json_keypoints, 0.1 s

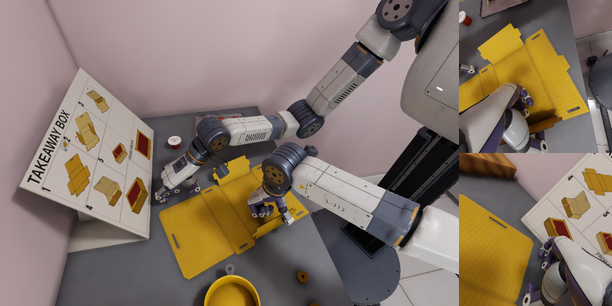R 655 -310 4, 8 -1 -100, 99 -10 8, 32, tips 16 14 108, 16 79 109, 6 43 74, -10 41 66, -21 39 59. L 463 -109 16, -8 50 -86, -13 85 51, 31, tips 16 -15 108, 16 -77 109, 6 -44 74, -10 -40 66, -21 -39 59. Base. Camera 742 92 593, -37 -59 -72, -85 52 1
{"right": {"points": [645.6, -308.6, 123.9, 629.5, -306.9, 2.2, 681.3, -312.3, 6.5], "thumb": [16.0, 14.1, 107.8], "index": [15.6, 79.3, 109.0], "middle": [6.0, 43.4, 74.4], "ring": [-9.6, 40.6, 66.3], "little": [-20.8, 38.8, 59.5]}, "left": {"points": [472.1, -169.1, 119.5, 459.6, -87.5, 28.7, 466.0, -130.6, 3.2], "thumb": [15.8, -14.6, 108.2], "index": [15.8, -76.6, 109.0], "middle": [6.0, -43.6, 74.4], "ring": [-9.6, -40.2, 66.1], "little": [-21.2, -39.3, 59.4]}, "base": [0.0, 0.0, 0.000]}

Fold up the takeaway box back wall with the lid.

{"right": {"points": [648.3, -308.1, 117.1, 632.1, -306.3, -4.7, 683.9, -311.7, -0.4], "index": [15.1, 79.4, 109.0], "middle": [6.0, 43.4, 74.7], "ring": [-9.7, 40.6, 66.3], "little": [-21.3, 39.3, 58.8]}, "left": {"points": [472.2, -171.5, 101.1, 457.8, -81.0, 17.9, 465.1, -130.9, -15.6], "thumb": [15.8, -15.0, 107.9], "index": [13.8, -99.0, 111.0], "middle": [6.0, -43.5, 74.7], "ring": [-9.6, -40.1, 66.4], "little": [-21.4, -39.4, 58.7]}, "base": [0.1, -0.1, 0.000]}
